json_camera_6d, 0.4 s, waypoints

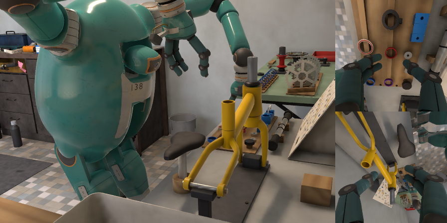R 60 -104 860, 31 81 50, -67 -19 72, 58, tips 0 -38 145, 12 37 147, -12 37 147. L 290 21 1383, 3 95 30, 89 11 -44, 46, tips 0 35 146, 12 -28 147, -12 -28 147. Base. Camera 522, -6 -95 -30
{"right": {"position": [0.060, -0.104, 0.860], "rotation": [-0.674, 0.561, -0.481, -0.669, -0.186, 0.720], "gripper": 0.058, "thumb": [0.000, -0.038, 0.145], "index": [0.012, 0.037, 0.147], "middle": [-0.012, 0.037, 0.147]}, "left": {"position": [0.290, 0.021, 1.383], "rotation": [0.457, -0.277, 0.845, 0.889, 0.109, -0.445], "gripper": 0.046, "thumb": [0.000, 0.035, 0.146], "index": [0.012, -0.028, 0.147], "middle": [-0.012, -0.028, 0.147]}, "base": [0.000, 0.000, 0.000]}

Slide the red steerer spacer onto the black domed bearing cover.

{"right": {"position": [0.059, -0.104, 0.860], "rotation": [-0.674, 0.560, -0.481, -0.669, -0.186, 0.720], "gripper": 0.058, "thumb": [0.000, -0.037, 0.145], "index": [0.012, 0.037, 0.147], "middle": [-0.012, 0.037, 0.147]}, "left": {"position": [0.291, 0.037, 1.393], "rotation": [0.466, -0.286, 0.838, 0.883, 0.096, -0.459], "gripper": 0.040, "thumb": [0.000, 0.029, 0.145], "index": [0.012, -0.029, 0.146], "middle": [-0.012, -0.029, 0.146]}, "base": [0.000, -0.001, 0.000]}
